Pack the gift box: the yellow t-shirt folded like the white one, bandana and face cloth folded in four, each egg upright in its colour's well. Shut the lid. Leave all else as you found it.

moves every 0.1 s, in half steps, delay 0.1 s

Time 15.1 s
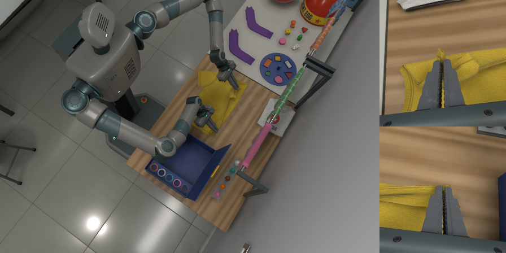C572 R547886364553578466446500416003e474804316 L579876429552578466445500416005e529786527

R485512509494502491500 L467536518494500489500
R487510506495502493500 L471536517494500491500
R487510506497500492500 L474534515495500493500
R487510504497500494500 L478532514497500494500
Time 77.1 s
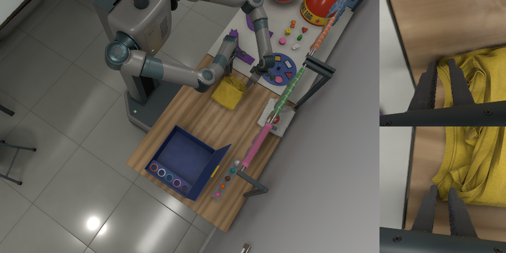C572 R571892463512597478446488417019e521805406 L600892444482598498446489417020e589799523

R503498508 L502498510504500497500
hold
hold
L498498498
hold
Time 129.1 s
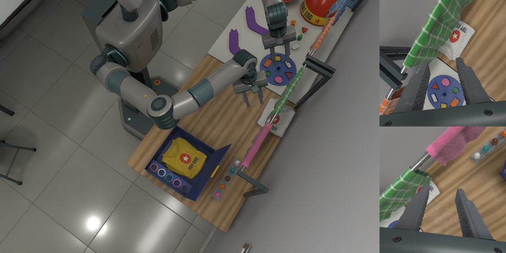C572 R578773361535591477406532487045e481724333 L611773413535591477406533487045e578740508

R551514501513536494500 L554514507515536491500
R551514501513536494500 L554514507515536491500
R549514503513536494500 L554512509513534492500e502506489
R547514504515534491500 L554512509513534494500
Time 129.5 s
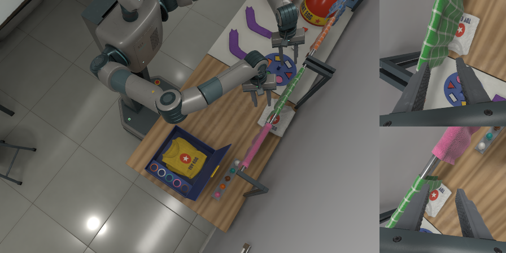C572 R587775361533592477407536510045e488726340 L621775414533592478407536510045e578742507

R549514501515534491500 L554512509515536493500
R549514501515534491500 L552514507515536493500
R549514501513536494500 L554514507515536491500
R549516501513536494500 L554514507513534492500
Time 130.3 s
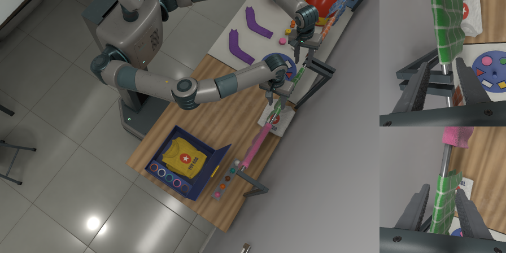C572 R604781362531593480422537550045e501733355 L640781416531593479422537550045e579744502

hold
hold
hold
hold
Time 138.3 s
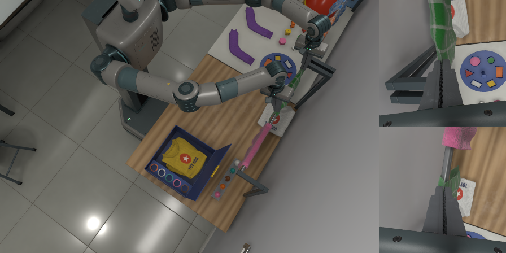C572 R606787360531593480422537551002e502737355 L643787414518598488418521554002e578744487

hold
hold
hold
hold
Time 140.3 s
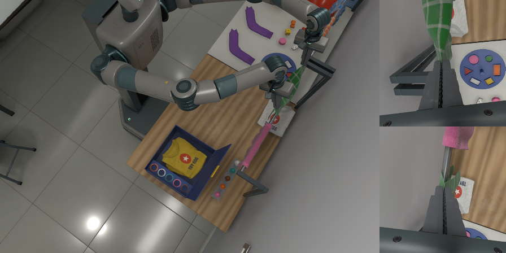C572 R603779361531593479422537551002e500732355 L639779417519597487419523553002e578740490

R466462516 L467464518500500498500
R463464519 L461464523500500498500e496482533
R454466527500500502500 L454466527
R449468532503500504500 L447466532498500498500
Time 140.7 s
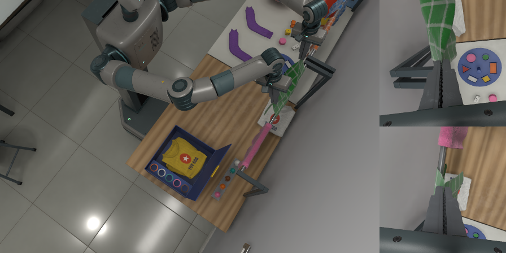C572 R598772364531593479422538551002e497728353 L635772420520597487419524553002e577738496

R441472535 L443470535
R439478535503500504500 L441478535
R439486533503500504500 L441488533500500500500
R440496529503500506500 L439496531
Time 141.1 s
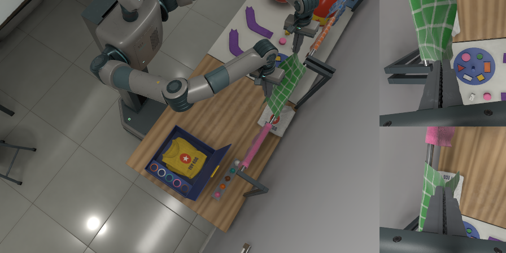C572 R590768370530593480422536551002e493724349 L626768426522597486419526553002e577736506

R436508528503500508500 L434508528
R430518527505500507500e478496469 L427518525e496510545
R419528525505500507500 L421528524
R412536522505500507500 L415534523
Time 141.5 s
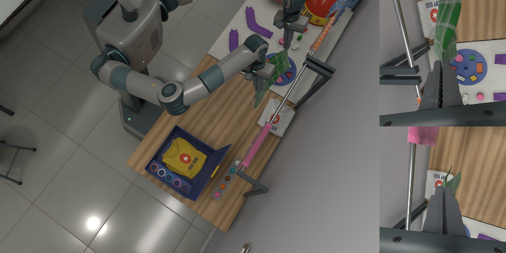C572 R580769376527595482421533551002e489722345 L615769431522596486419526553002e576738515

R406544521505500507500 L406542521
R406550521505500507500 L404550519
R406560519505500507500 L406560519
R406568519503500508500 L406570517501500504500
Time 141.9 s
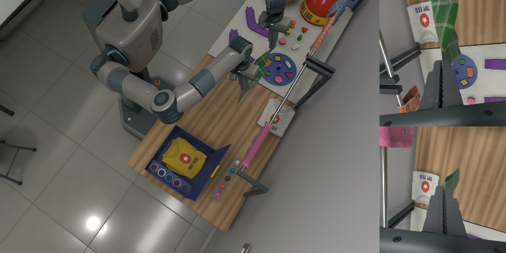C572 R565776379524596484420529552002e483723336 L601776435522596486419527553002e576741524

R407576515503500508500 L407578515503500506500e502530522
R409580512503500506500 L409580514e501526516
R410584510505500505500 L411584512503500508500
R411586512503500506500 L411584512
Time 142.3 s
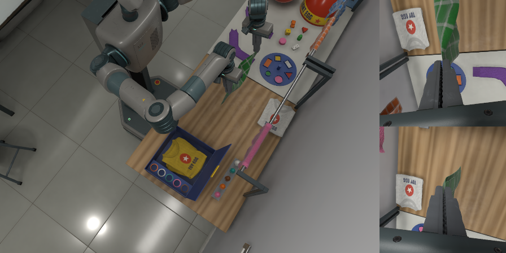C572 R549788382521597486419525553002e478727328 L585789438521597486419525553002e576746529

R411584512503500508500 L411584512503500508500
R413584514503500508500e486536470 L413584514
R413582514505500507500 L413582514503502508500
R411580514505500505500 L413580514503502508500
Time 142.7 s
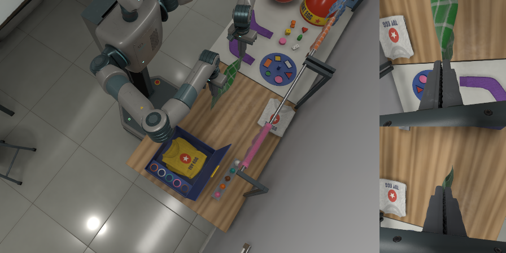C572 R536802384519597488418522553002e475734322 L572802440519598488418522553002e576751530

R411580516505500505500 L409582514505500507500
R409582516503500508500 L409582514505500505500
R413584516503500508500 L411582514505500507500e511532470
R415584513503500508500 L415584515503500508500e509536470
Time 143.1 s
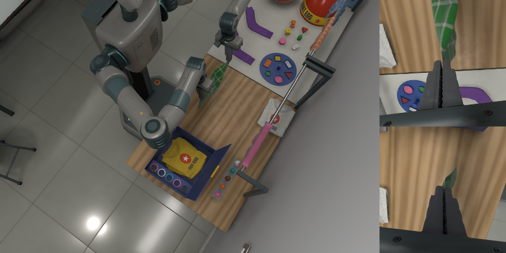C572 R520818387515598491417518554002e473741318 L556818443515598490418518554002e578757527

R421588512505500507500 L421586512504500509500e510546468
R429590511506500509500 L428592509506500509500
R444592504506500509500 L446592504506500509500
R461592499505500507500e496572487 L461592499505500507500
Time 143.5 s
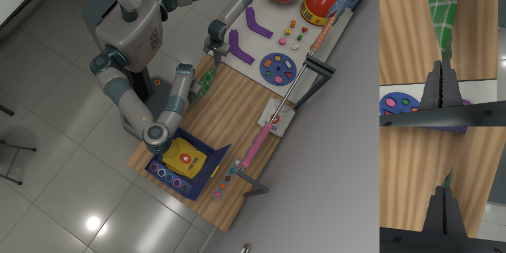C572 R506833390511599493417513554002e473751315 L543833445511599493417513554002e580764522

R477586494505500507500 L477584496503500508500
R485576495 L483576495503500506500
R489570494503500506500 L487568496503500506500
R491566496503500506500 L489566496503500506500
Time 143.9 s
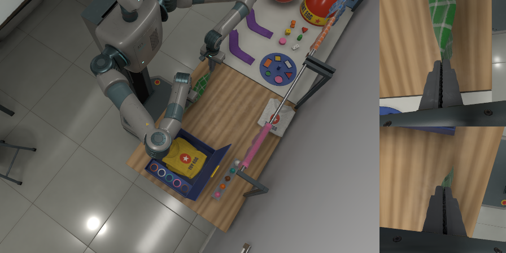C572 R501848389506600496416508554002e472762313 L538848444506600496416508554002e581775517

R495562495505500507500 L495562497503500506500
R503556493505500507500 L505556493503500508500
R518550487505500507500e493530497 L518550487505500507500
R533546478505500507500 L534546476505500507500
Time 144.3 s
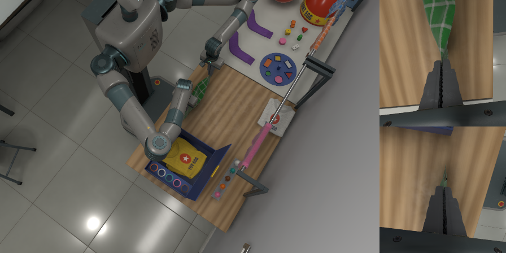C572 R501858388503600498416504554002e471772312 L537858444503600498416504554002e580783516

R549542469506500509500 L549542467506500509500
R556542462506502509500 L558540461506500509500e502506479
R558540461506500509500 L558538461506500509500
R556540463507500507500 L556540462505500507500
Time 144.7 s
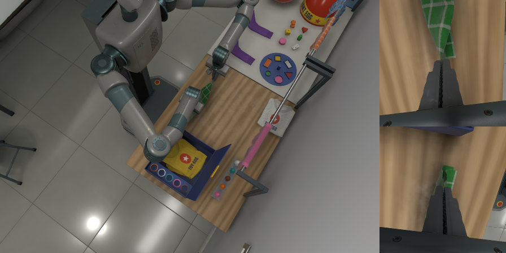C572 R507867384498600501416497554002e470776312 L543867440498600501416497554002e580786514

R556542463508500509500 L554544464506500509500
R556546463508500509500 L556548463506500509500
R558550461506500509500 L560548461506500509500
R558550461506500509500 L560550461506500509500
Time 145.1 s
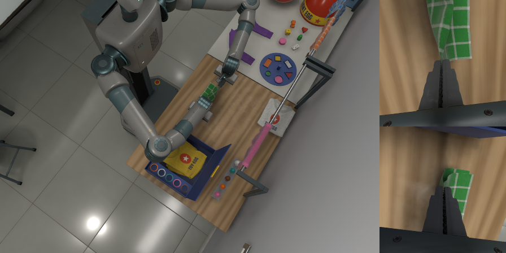C572 R518875377491599506417489554002e471780313 L554875432491599506417489554002e580788509

R556548463506500509500e525530524 L556546463506500509500
R553542466508500509500 L553542466506500509500
R547538469505500507500 L547536469506500509500
R542532472505500507500 L542532472505500507500
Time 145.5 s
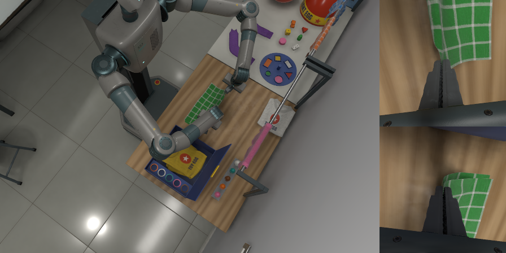C572 R527883371485598509417482554002e475786316 L563883426485598509418482554002e579793501

R538530475505500507500 L540528473505500505500
R538528475505500507500 L538526473503500506500
R536524475505500505500 L536526475503500506500
R533522478503500506500 L533522478503500506500
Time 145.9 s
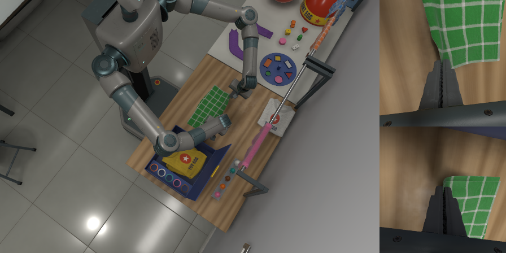C572 R536889365479597513419475553002e479791321 L572889421480597513419476553002e578796493

R522512486 L522514486503500504500
hold
R502500498
hold
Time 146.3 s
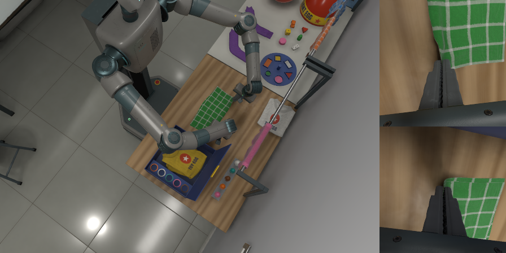C572 R541893362477596515419472552002e482794325 L577893418476596515420472552002e577799487

hold
hold
hold
R500498500 L500498500
R500500500 L502498500
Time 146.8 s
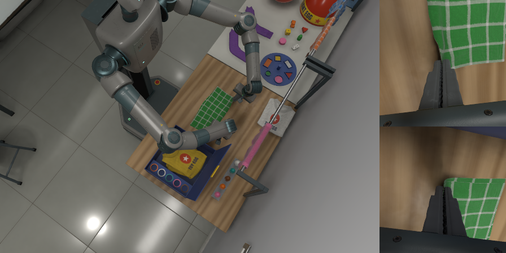C572 R541893362477596515419473552002e482794325 L577893418477596515419472552002e577799487

hold
R500500502
hold
hold
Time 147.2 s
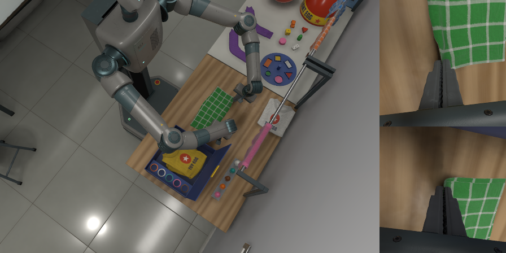C572 R541893362477596515419473552002e483794325 L577893418477596515419472552002e577799487

hold
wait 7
R500498498500500500507 L502498500500500500507
R503498495500500500516 L504500497500500500516
R505498495 L505500495
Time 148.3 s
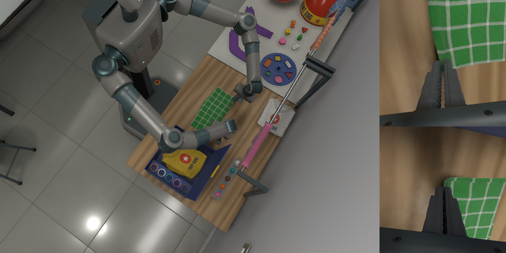C572 R541893362477596515419473552006e483794325 L577893418477596515419472552008e577799487

R507500495 L507500493
R513500492 L512498490e498496476
R518498487 L518498487
R523498484 L525498483
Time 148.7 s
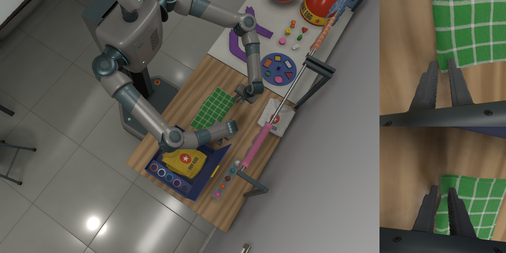C572 R542893361477596515419473552018e484794326 L578893417476596515420472552018e577799485

R523494484502498498512 L523494484500498498512
R515476491501490496500 L507476493499488492500
R504456499503478493500 L489454504498478486500
R495438507503470491500 L474438513497470482500
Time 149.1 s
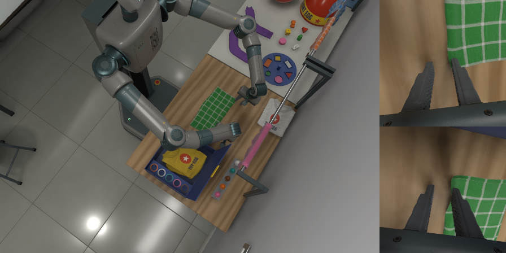C572 R547892358477596515418473551030e485795328 L583892414477596514418473551030e576798482

R490436510504468489500 L471438517497468482500
R493454507503478493500 L478454512498478488500
R494478503
hold
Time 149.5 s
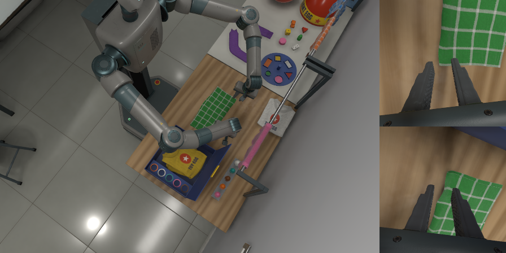C572 R546882360480597513410477536030e483788324 L579883416485598509408483537030e579792491

hold
R498498500
hold
hold
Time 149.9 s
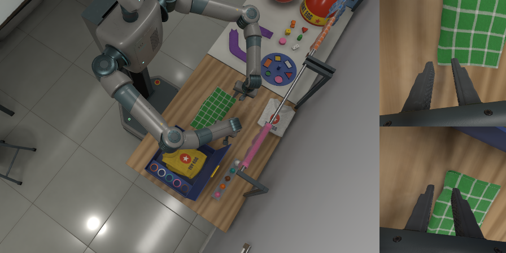C572 R546882359479597513409476535030e484788324 L579882416485599509408483536030e579791492

R496496501
R496496501 L496498501
hold
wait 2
R499498506503484495514 L483496505499486496514
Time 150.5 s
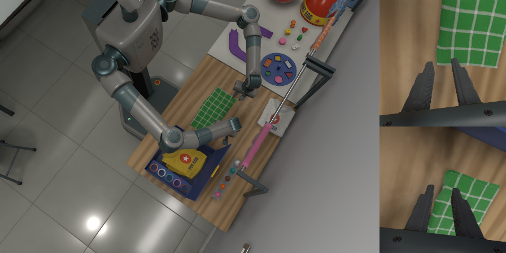C572 R546882360479597513409476535030e483788324 L578882416485598509408483536030e579791492

R498496513505470493500 L467496510497472492500
R499496516507460493500 L456496514496462491500e502498532
R499494518507458493500 L452496515494460491500e502498532
R501496516507456493500 L451496513494460491500
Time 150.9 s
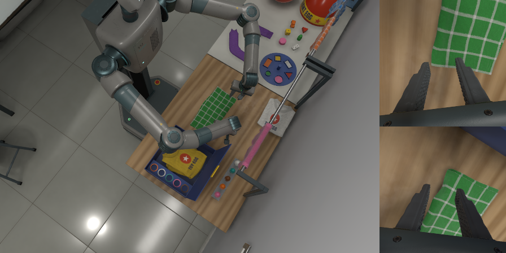C572 R546882361480597513405478521044e483788324 L574882417488599506404487524044e580791496

R501496516507456493500 L451496513494460491500
R499496516507456493500 L451496513496462491500
R499496516507456493500 L454496514497462492500
R499496516506456491500 L451496513497462492500
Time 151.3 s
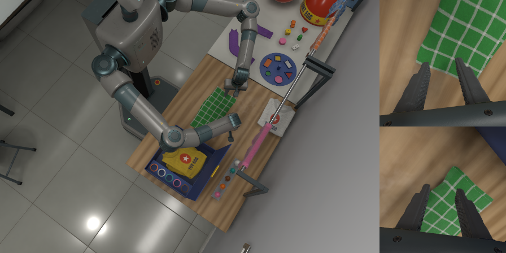C572 R547881364481598511402482495044e484788325 L567881420493600501400493501044e580791501

R501496516506456491500 L452496515494460491500
R499496516507456493500e507496507 L452496515494460491500
R499496516507456493500 L454496514494460491500
R501496516507456493500 L454496514496460491500
